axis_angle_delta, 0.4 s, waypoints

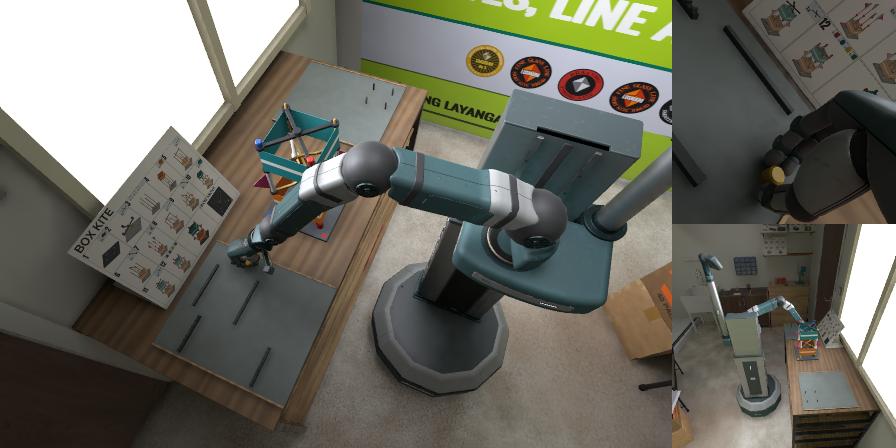R 252 -630 24, 0 0 -100, 27 -96 0, 17, tips 15 30 124, 24 61 126, 6 62 126. Base. Camera 547 -184 1076, -43 -22 -88, -40 92 -3

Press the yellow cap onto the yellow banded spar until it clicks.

position: -0.1 -0.1 0.0; gripper: 0.0; thumb: 0.0 0.5 0.0; index: 0.0 -0.7 0.0; middle: 0.0 -0.7 0.0
base: 0.0 0.0 0.0
